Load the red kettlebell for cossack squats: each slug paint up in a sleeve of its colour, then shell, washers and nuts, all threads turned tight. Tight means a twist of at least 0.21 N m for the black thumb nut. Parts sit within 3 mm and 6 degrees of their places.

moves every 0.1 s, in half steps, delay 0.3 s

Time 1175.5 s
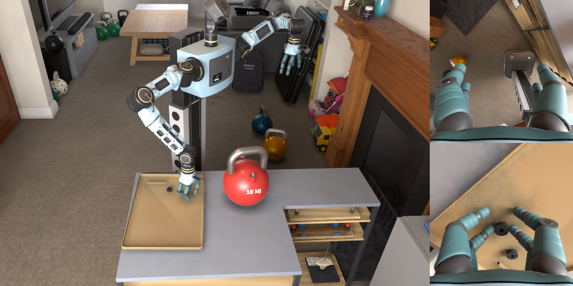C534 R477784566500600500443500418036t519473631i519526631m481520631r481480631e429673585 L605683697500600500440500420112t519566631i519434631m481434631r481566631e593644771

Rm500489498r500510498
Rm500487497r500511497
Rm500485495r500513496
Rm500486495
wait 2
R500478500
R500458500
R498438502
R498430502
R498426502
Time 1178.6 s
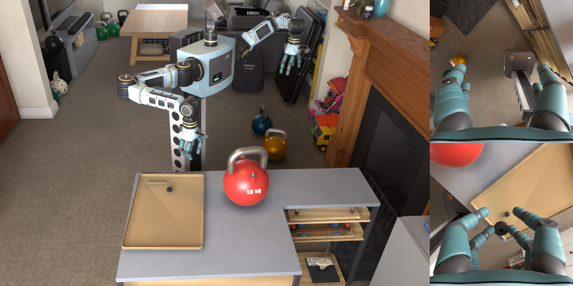C534 R482724565500600500443500418036t519473631i519526631m481518632r481481632e414667600 L605683697500600500440500420112t519566631i519434631m481434631r481566631e593643771

R640474467
R642476467498502498500
R642476467
R642476465e642496455 Le500500500
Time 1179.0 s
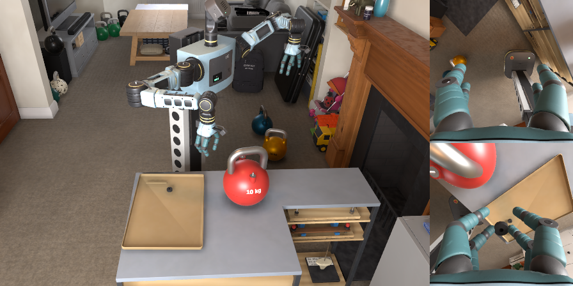C534 R501717560499600500443500418036t519473631i519526631m481518632r481481632e429668585 L605683697500600500440500420112t519566631i519434631m481434631r481566631e593643771

R642478465e646492466
R638490464e641488481
R630506467
R605536474
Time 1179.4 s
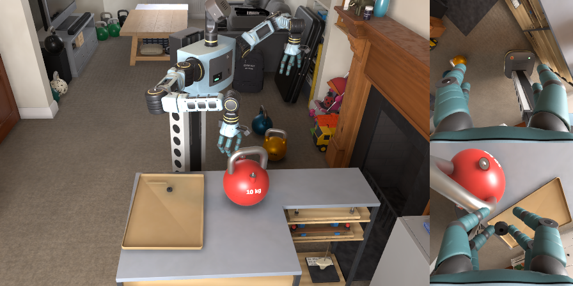C534 R526712553499600501442500418036t519473631i519526631m481518632r481481632e457668573 L605683697500600500440500420112t519566631i519434631m481434631r481566631e593643771

R576564481498500498500
R542580488
R519582492
R505562495
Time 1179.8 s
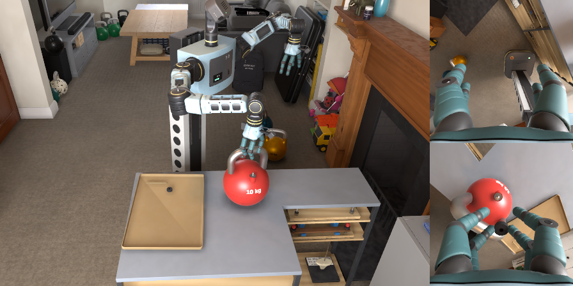C534 R545713548499600501442500418036t519473631i519526631m481518632r481481632e473668572 L605683697500600500440500420112t519566631i519434631m481434631r481566631e593644771

R500538498
hold
R498506502
R498502500
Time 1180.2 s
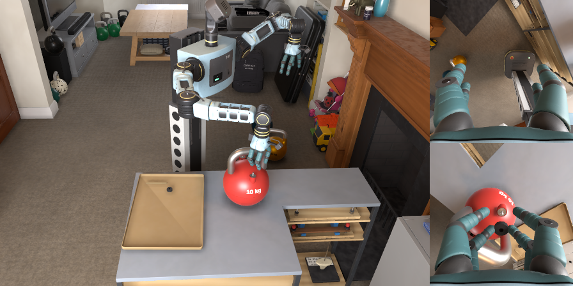C534 R551726547500600500442500418036t519473631i519526631m481518632r481481632e479672573 L605683697500600500440500420112t519566631i519434631m481434631r481566631e593644772

hold
hold
hold
hold
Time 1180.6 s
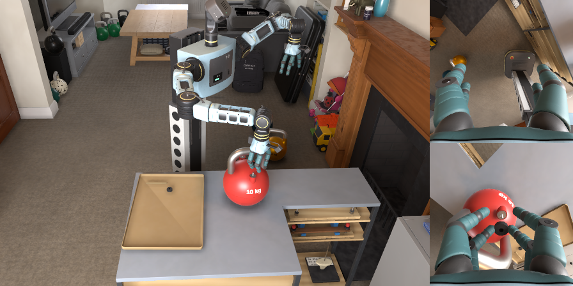C534 R551727547500600500442500418036t519473631i519526631m481518632r481481632e478672573 L605683697500600500440500420112t519566631i519434631m481434631r481566631e593644771

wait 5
R496510503
R494520503
R494528503
R496532503
R498532502
R498530502
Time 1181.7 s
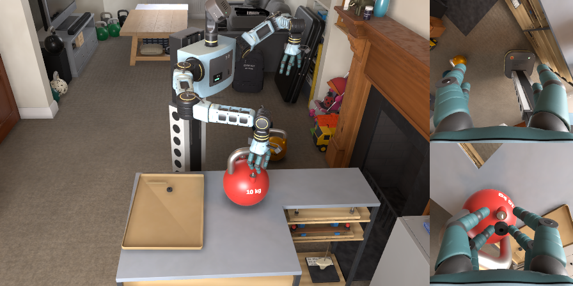C534 R551729547500600500442500418036t519473631i519526631m481518632r481481632e478673573 L605683697500600500440500420112t519566631i519434631m481434631r481566631e593644771

R498526500
R498520500
R498518500
R498516502
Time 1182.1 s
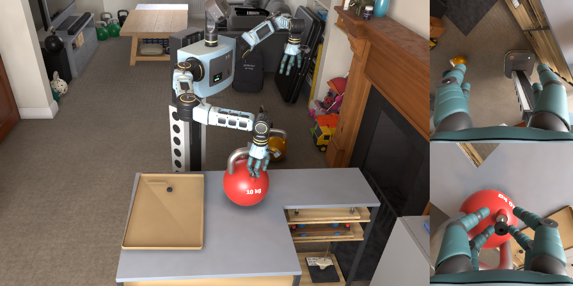C534 R550735547500600500442500418036t519473631i519526631m481518632r481481632e478675573 L605683697500600500440500420112t519566631i519434631m481434631r481566631e593644771

hold
hold
hold
Rm500499499r500502499
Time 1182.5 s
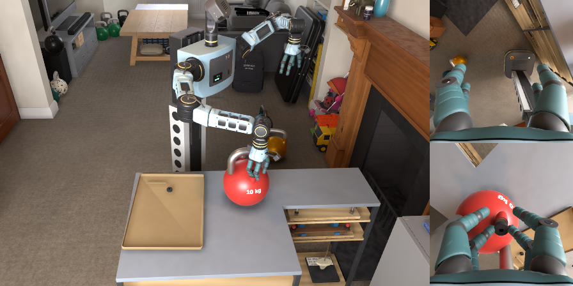C534 R550738547500600500442500418036t519473631i519526631m481518632r481481632e478676573 L605683697500600500440500420112t519566631i519434631m481434631r481566631e593644771

Rr500501500
Rt500499500i500501500m500501500r500499500
Rm500501500r500498500
R498500500t500502500i500499500
Rt500502500
R498500502
R491500508m500501500r500499500
R484500513m500506499r500494499
R477500517
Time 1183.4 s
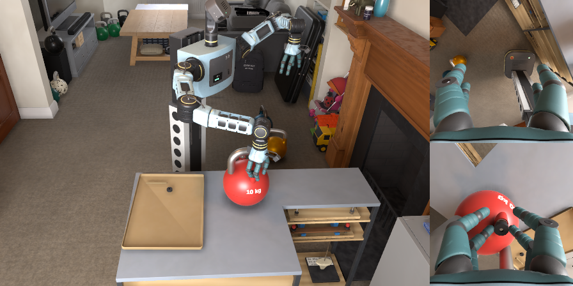C534 R550738547500600500442500418035t519474631i519526631m481521632r481479632e478676573 L605683697500600500440500420112t519566631i519434631m481434631r481566631e593644771

R477498517
R482498512m500502500r500499500
Rm500499500r500501500
R494500503m500499500
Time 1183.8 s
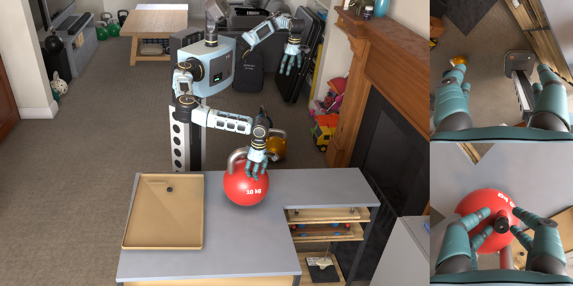C534 R549738548500600500442500418034t519475631i519525631m481524632r481475632e476676573 L605683697500600500440500420112t519566631i519434631m481434631r481566631e593644771

hold
hold
hold
R498496502t500510500i500490500m500494500r500506500
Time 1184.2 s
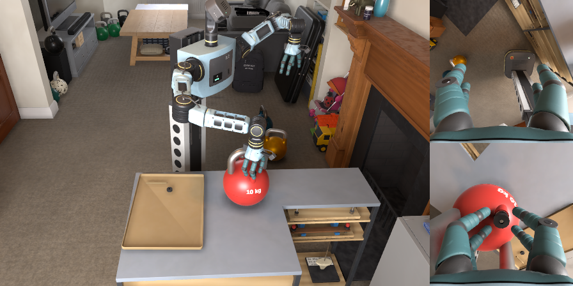C534 R547738549500600500442500418034t519475631i519525631m481525631r481474632e474676573 L605683697500600500440500420112t519566631i519434631m481434631r481566631e593644771

R500494500
Rt500505500i500495500m500494500r500506500
R500496500500498500500t500504500i500495500m500494500r500506500
R498498502500484500500t500501499i500498499m500498499r500503499
R498498502500464500500t500507498i500490497m500492497r500509497
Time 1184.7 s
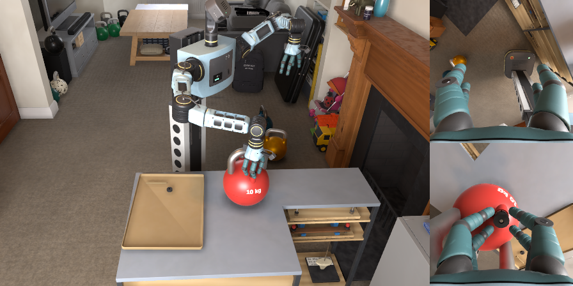C534 R547738549500600500442500418018t519483631i519518631m481520631r481480632e474676573 L605683697500600500440500420112t519566631i519434631m481434631r481566631e593644771

R498498502500432500500t500501500i500499500m500499500r500502500
R498498500500402500500t500505499i500492498m500492498r500509498
R498498500500382500500t500508497i500488495m500486495r500513495
R498498500500372500500t500498501i500502501m500500501r500499501
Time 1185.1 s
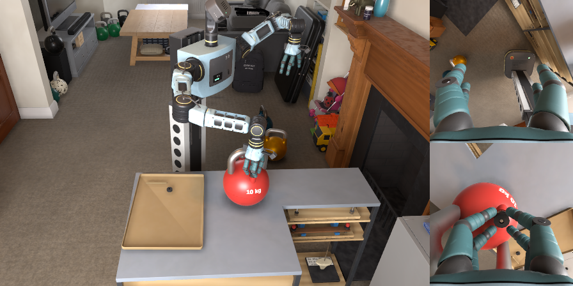C534 R547738549500600500452500412010t519487630i519513630m481516630r481485630e474676573 L605683697500600500440500420112t519566631i519434631m481434631r481566631e593644771

R498500502500368500500i500506502
R496500503500368500500t500493502i500509503m500509503r500491503
R498500502500368500500i500506502m500507502
R498498500500374500500t500499500i500502500m500503500r500498500
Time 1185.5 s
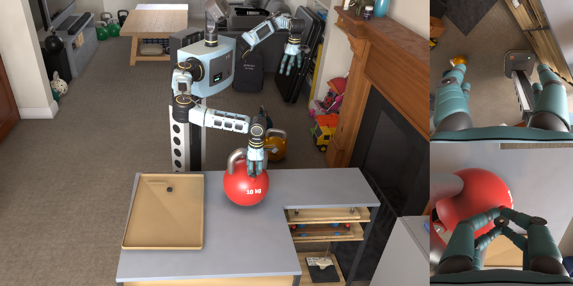C534 R547738549500600500522500402007t519488630i519511630m481510630r481489630e474676573 L605683697500600500440500420112t519566631i519434631m481434631r481566631e593644771

R498498500500408500500m500500501
R498498502500448500500m500499500
hold
R498498502500494500500
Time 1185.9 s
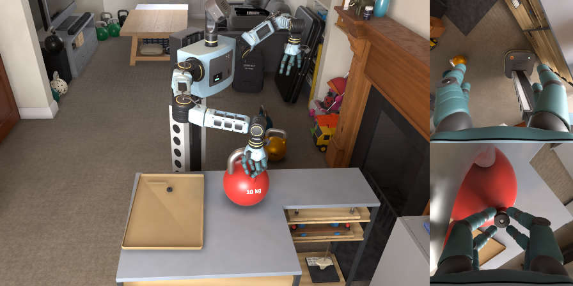C534 R547738549500600500579500438015t519484631i519516631m481516631r481485631e473676573 L605683697500600500440500420112t519566631i519434631m481434631r481566631e593644771

hold
hold
hold
R498502500t500505500i500496500m500495500r500504500
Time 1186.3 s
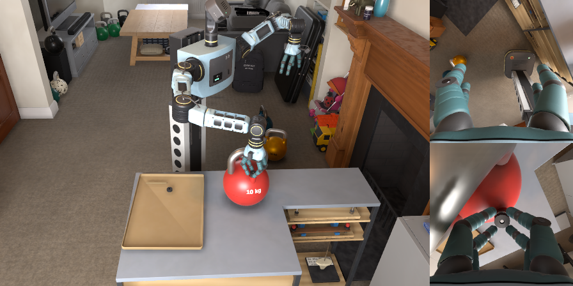C534 R547738550500600500584500446014t519485631i519515631m481515631r481485631e473676573 L605683697500600500440500420112t519566631i519434631m481434631r481566631e593644771

R498504500500502500500
R498504500500516500500t500505500i500496500m500495500r500504500
R498502502500536500500t500505500i500496500m500495500r500505500e504492499
R498500502500572500500t500505500i500496500m500495500
R498498502500604500500t500505500i500496500m500499500r500505500
R498498502500628500500t500499500i500496500r500505500
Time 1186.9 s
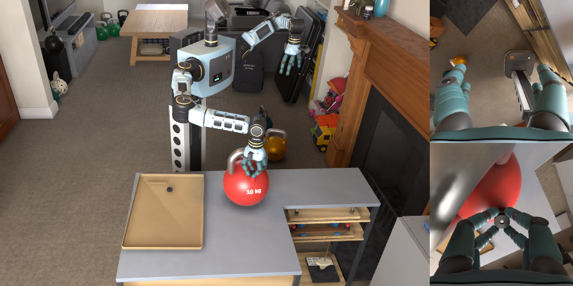C534 R547738549500600500582500442006t519490631i519512631m481511631r481488631e474676573 L605683697500600500440500420112t519566631i519434631m481434631r481566631e593644771

R498498500500638500500i500496500
R498500500500642500500t500502500i500499500m500497499r500501500
R498500500500642500500t500507497i500495497m500490496r500506497
R498500500500642500500t500511495i500489494m500484493r500511493
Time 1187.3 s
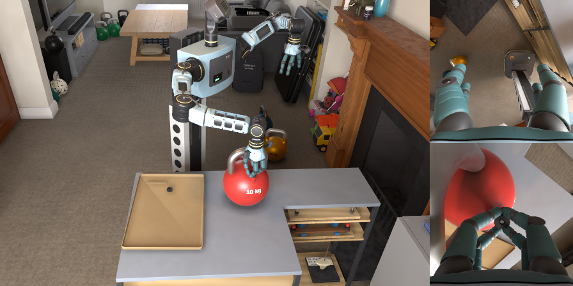C534 R547738550500600500548500412000t519493631i519508631m481510632r481493631e474676572 L605683697500600500440500420112t519566631i519434631m481434631r481566631e593644771

R498498500498642500500t500512494i500486492m500483492r500515492
R498498500498642500500m500484492
R496498503498642500500r500513493
R496498503500642498500
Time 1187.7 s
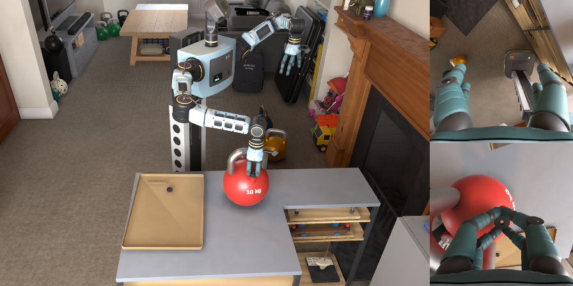C534 R547739549500600500472500404000t519494631i519506630m481508631r481495630e474676573 L605683697500600500440500420112t519566631i519434631m481434631r481566631e593644771

R496498503500642498500
R496498503500644500500
R496496503500644500500e506494499
R498496502500642500500
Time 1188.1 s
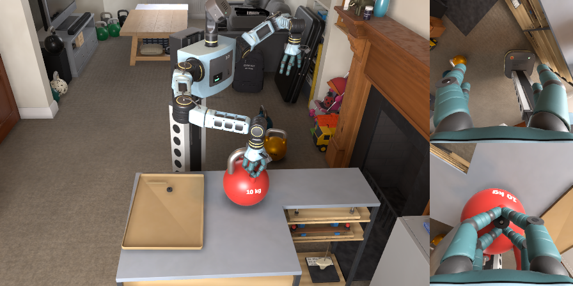C534 R547739549500600500412500452000t519494630i519506630m481507631r481495630e474677573 L605683697500600500440500420112t519566631i519434631m481434631r481566631e593644771

R498496502500642500500
R496498503500642500500
R496498503500642500500
R496498503500642500500
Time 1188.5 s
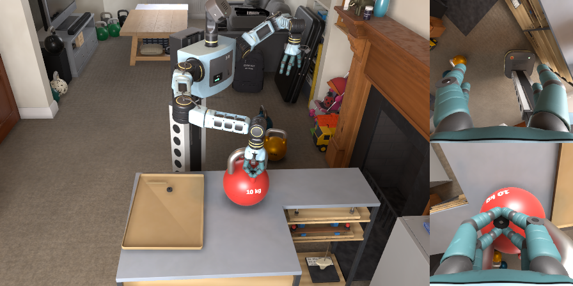C534 R547739549500600500407500538000t519494630i519506630m481507631r481495630e474677573 L605683697500600500440500420112t519566631i519434631m481434631r481566631e593644771

R498496502500642500500
R498496502500642500500
R496496501500644500500
R496496501500644500500
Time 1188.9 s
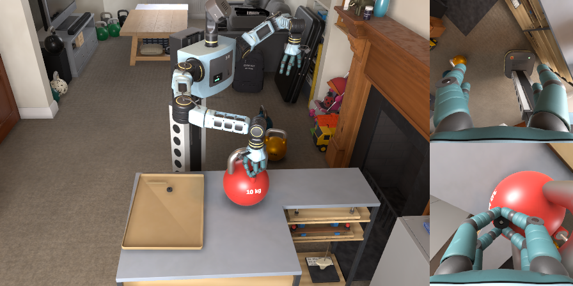C534 R547739549500600500452500588000t519494630i519506630m481507631r481495630e473677573 L605683697500600500440500420112t519566631i519434631m481434631r481566631e593644771

R496496503500642500500
R496496503500642500500
R496496503500642500500
R496496503500642500500e502500502
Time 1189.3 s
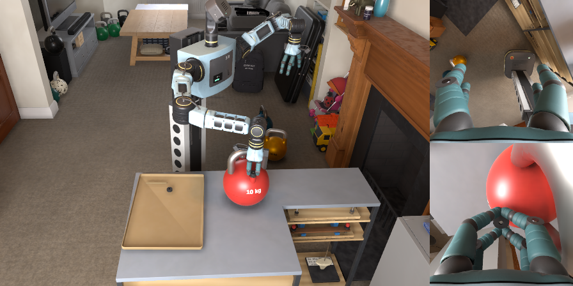C534 R547739549500600500538500592000t519495630i519506630m481504630r481498629e474678573 L605683697500600500440500420112t519566631i519434631m481434631r481566631e593644771

R496496503500636498500
R496496503500600498500
hold
R496496503500522500500
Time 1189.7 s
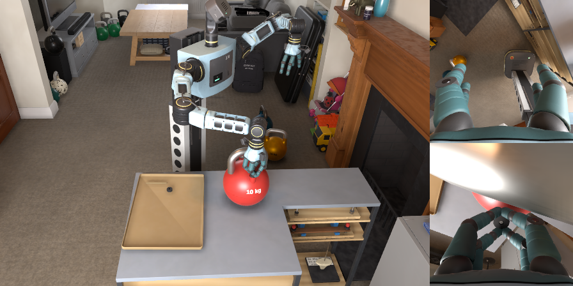C534 R547739549500600500588500547000t519495630i519506630m481505630r481498629e474679573 L605683697500600500440500420112t519566631i519434631m481434631r481566631e593644772

hold
hold
hold
R498494502500484500500t499508496i500488494m500489494r500509495
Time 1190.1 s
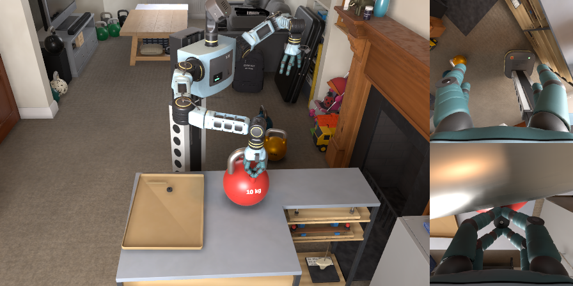C534 R547739549500600500600500505000t519495630i519506630m481505630r481498629e473679573 L605683697500600500440500420112t519566631i519434631m481434631r481566631e593643772

R498494502500462500500t499501499i500496498m500497498r500500499
R498494502500426500500t499493500i500505500m500507500r500491501
R499494504500392500500t500490501i500508501m500511501r500487502
R497494505500370500500t500490501i500508501m500512502r500487502
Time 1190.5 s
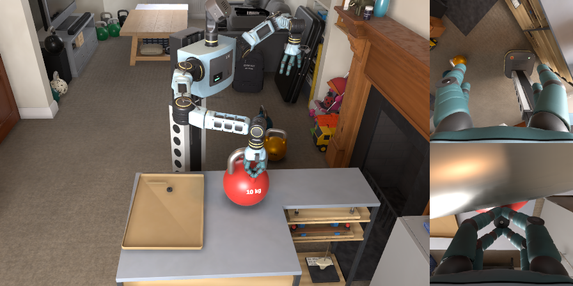C534 R547739549500600500600500508000t519495630i519507630m481504630r481498629e474679573 L605683697500600500440500420112t519566631i519434631m481434631r481566631e593643772

R498498502500360500500t500492501i500506501m500510502r500490502
R498498500500358500500t500498500i500503500r500497500
R500500500500358500500i500501500m500501500
R498498502500358500500t500502500m500498500r500502500e500494500
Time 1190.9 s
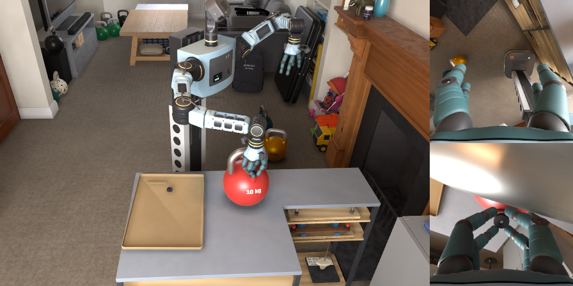C534 R546738550500600500573500568014t519484631i519515631m481515631r481485631e474678573 L605683697500600500440500420112t519566631i519434631m481434631r481566631e593643772

R498498502500358500500r500501500
R498498502500358500500
R498500500500356500500
R498500500500356500500
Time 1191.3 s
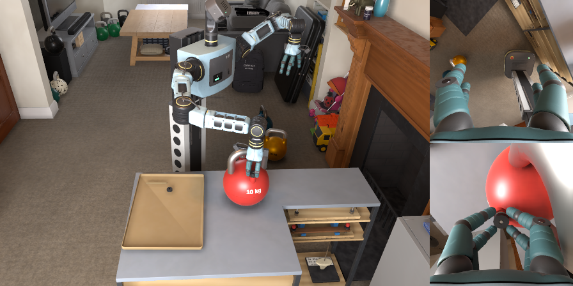C534 R547738549500600500503500600014t519485631i519516631m481516631r481485631e474678573 L605683697500600500440500420112t519566631i519434631m481434631r481566631e593643771

R498498500500356498500
R498498502500358498500
R498498502500358500500
R498498502500358500500e504492499
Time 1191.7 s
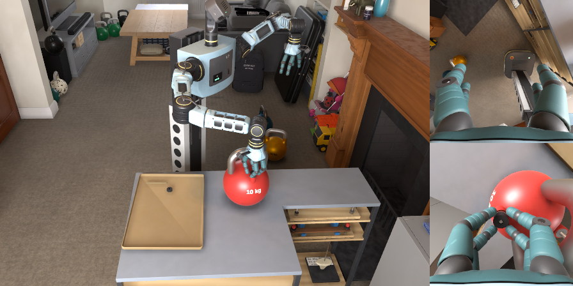C534 R547738549500600500431500572014t519485631i519516631m481515631r481485631e474677573 L605683697500600500440500420112t519566631i519434631m481434631r481566631e593643771

R498498500500356500500
R498498500500356500500
R498498500500356500500
R498500502500358500500
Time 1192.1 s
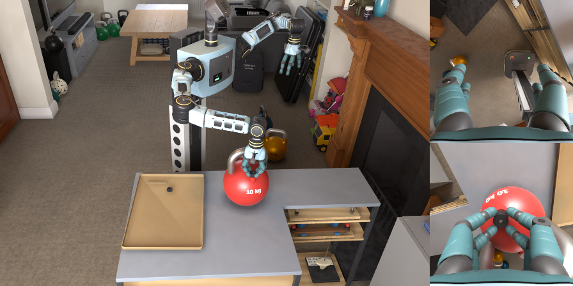C534 R547738549500600500400500502014t519485631i519516631m481515631r481485631e474677573 L605683697500600500440500420112t519566631i519434631m481434631r481566631e593643771

R498500502500358500500
R498500502500358500500
R498498500500356500500
R498498500500356500500
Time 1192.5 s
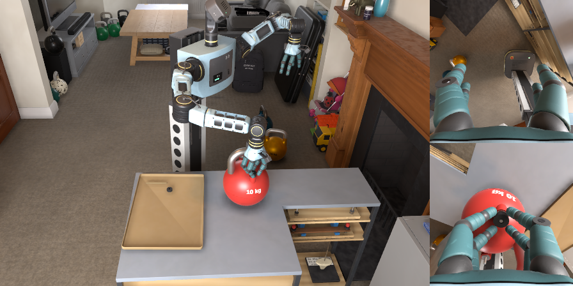C534 R547738549500600500428500430014t519485631i519516631m481515631r481485631e474676573 L605683697500600500440500420112t519566631i519434631m481434631r481566631e593644771

R498498500500358500500
R498498502500358500500
R498498502500358500500
R498500502500356500500e502494500
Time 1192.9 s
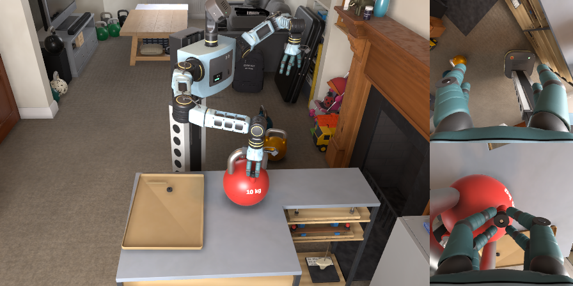C534 R547738549500600500490500401014t519485631i519516631m481515631r481485631e474676573 L605683697500600500440500420112t519566631i519434631m481434631r481566631e593644771

R498500500500364500500
R498498500500400500500
hold
hold
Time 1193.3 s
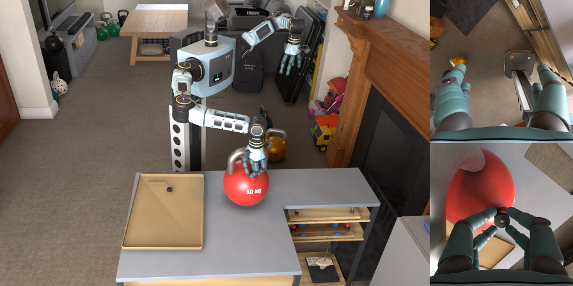C534 R547738550500600499563500423014t519485631i519516631m481515631r481485631e474676573 L605683697500600500440500420112t519566631i519434631m481434631r481566631e593643771

hold
hold
hold
R500502502t500505500i500495500m500494500r500505500
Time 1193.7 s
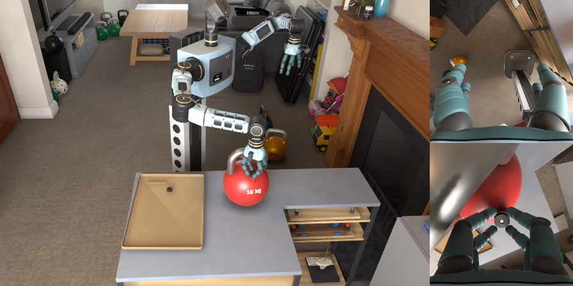C534 R547738549500600499585500448014t519485631i519516631m481515631r481485631e473675572 L605683697500600500440500420112t519566631i519434631m481434631r481566631e593643771

R500504500500502500500
R500504500500516500500t500505500
R498502500500536500500t500505500i500495500m500494500r500505500
R498500502500572500500t500505500i500495500m500494500r500505500
R498500502500604500500t500505500i500495500
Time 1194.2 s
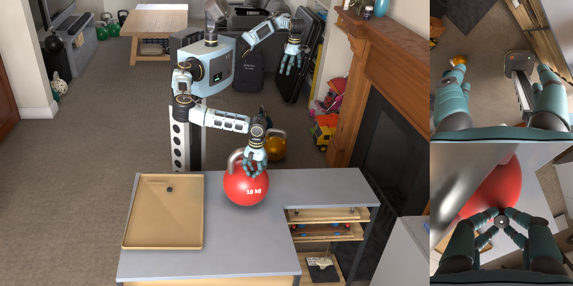C534 R547739549500600500585500448006t519489631i519512631m481511631r481488631e474676572 L605683697500600500440500420112t519566631i519434631m481434631r481566631e593643771

R498498502500628500500t500502500i500495500m500498500r500505500
R498498500500638498500t500504498i500495498m500493497r500505498
R498500500500642498500t500508496i500489495m500486493r500510495
R498500500500644498500t500511493i500485491m500481489r500515491
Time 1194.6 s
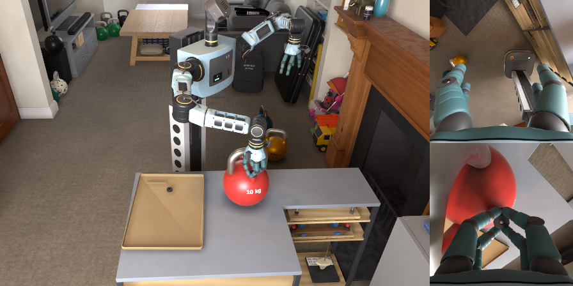C534 R547739549499600500550500413000t519493632i519508632m481508632r481492631e474676573 L605683697500600500440500420112t519566631i519434631m481434631r481566631e593643771

R498498502500644500500t500510494m500483490e504494499
R498498502500644500500t500511495i500485492m500483491r500515492
R498496502500642500500
R498496502500642500500
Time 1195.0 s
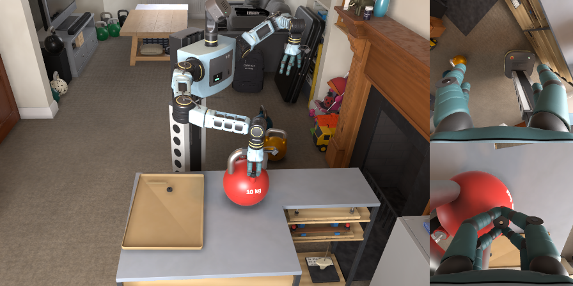C534 R547739549500600500484500401000t519494630i519506630m481506631r481494630e474677573 L605683697500600500440500420112t519566631i519434631m481434631r481566631e593643771

R498496502500644500500
R498498502500644500500
R498498502498644500500
R498496502498644500500
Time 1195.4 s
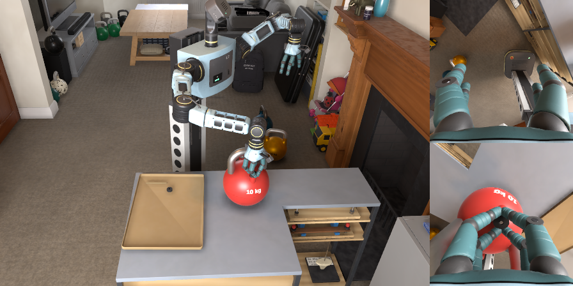C534 R547739549500600500418500442000t519495631i519506630m481506631r481494630e474676572 L605683697500600500440500420112t519566631i519434631m481434631r481566631e593644771

R498496502500644500500
R498496500500644498500
R498498500500642500500
R498496500500642500500
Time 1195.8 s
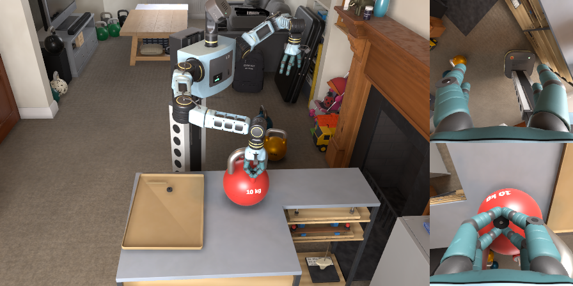C534 R547739549500600500402500518000t519495631i519506630m481506631r481494630e474677573 L605683697500600500440500420112t519566631i519434631m481434631r481566631e593644771

R498496500500642500500
R498496500500644500500
R498498502500644500500e504498501
R498498502500644500500
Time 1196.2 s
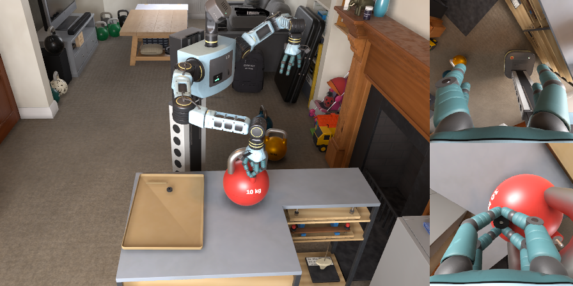C534 R547739549500600500452500587000t519495631i519506630m481506631r481494630e474678573 L605683697500600500440500420112t519566631i519434631m481434631r481566631e593644771

R498496502500644500500
R498496502500644500500
R498496500500644500500
R498496500500642500500
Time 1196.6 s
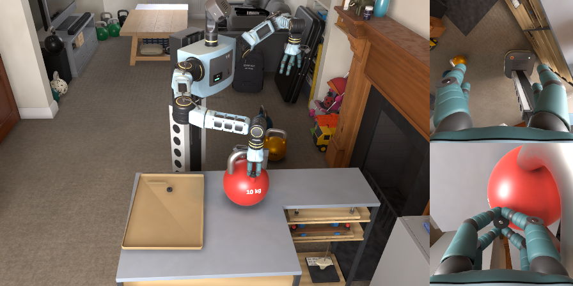C534 R547739549500600500519500598000t519495631i519506630m481506631r481494630e474678573 L605683697500600500440500420112t519566631i519434631m481434631r481566631e593643772

R498496502500642500500
R498496502500636500500
R498496502500600500500
hold
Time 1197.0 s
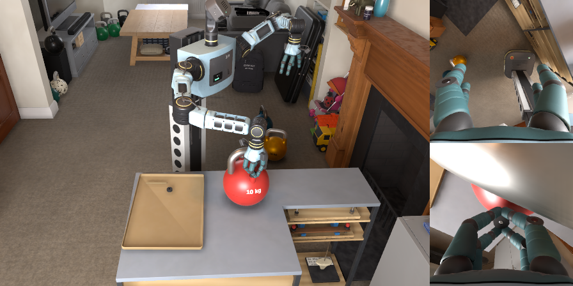C534 R547739549500600500583500555000t519495631i519506630m481506631r481494630e474678573 L605683697500600500440500420112t519566631i519434631m481434631r481566631e593643772

hold
hold
hold
hold
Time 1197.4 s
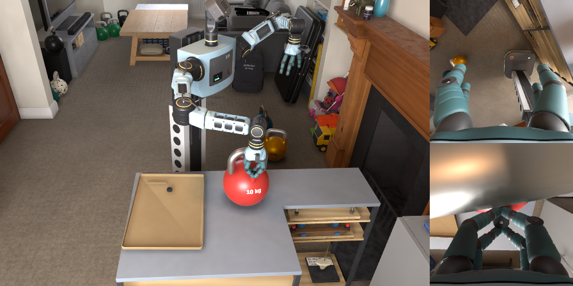C534 R547739549500600500600500506000t519495631i519506630m481506631r481494630e474679573 L605683697500600500440500420112t519566631i519434631m481434631r481566631e593643772

R498496502500484498500t499509496i500487494m500485493r500512494
R498494502500464498500t499501498i500496497m500495496r500504497
R498494502500428500500t499493500i500505500m500505499r500494500e502492500
R498494502498396500500t500490501i500509501m500511501r500489502
R498494502498372500500t500491501i500508501m500513502r500488502
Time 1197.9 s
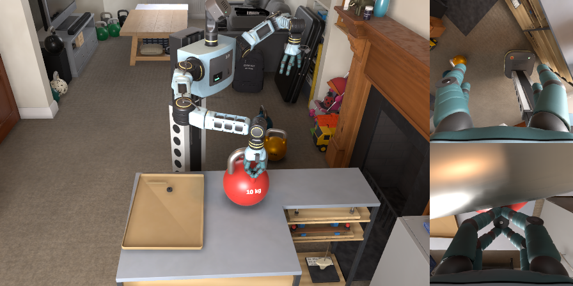C534 R547739549500600500600500509000t519495631i519506630m481505631r481495630e474679573 L605683697500600500440500420112t519566631i519434631m481434631r481566631e593643772

R496498503500362500500t500493501i500506501m500511502
R498500500500358500500t500498500m500506501r500497501
R498500500500358500500i500501500m500501500
R498498500500358500500r500501500
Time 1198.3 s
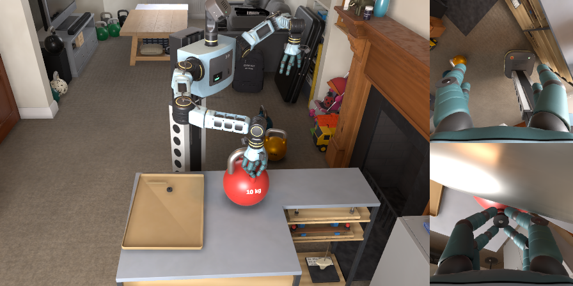C534 R547738549500600500573500568013t519485631i519514631m481515631r481485631e474678573 L605683698500600500440500420112t519566631i519434631m481434631r481566631e593643772

R498498502500358500500t500501500m500498500
R498498502500356500500
R498498502498356500500m500499500
R498498500498356500500
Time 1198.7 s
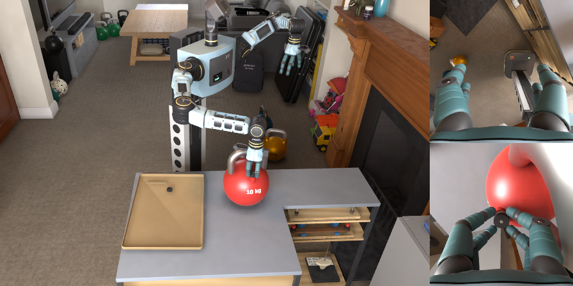C534 R547738549500600500514500599015t519484631i519515631m481517631r481484631e474678573 L605683697500600500440500420112t519566631i519434631m481434631r481566631e593643772

R498498500498358500500e502494500
R498500500500358500500
R498500502500358500500
R498500502500358500500
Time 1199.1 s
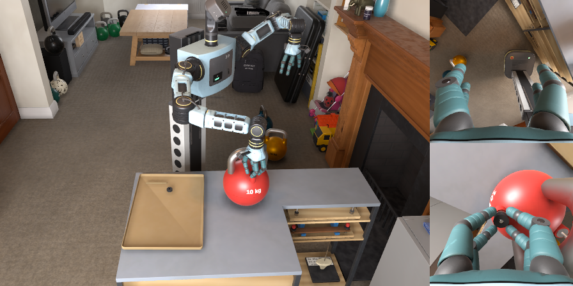C534 R547738549500600500439500579014t519485631i519515631m481515632r481485631e474678573 L605683697500600500440500420112t519566631i519434631m481434631r481566631e593643772

R498498502500356500500
R498498500500356500500
R498498500500356500500
R498498500500358500500
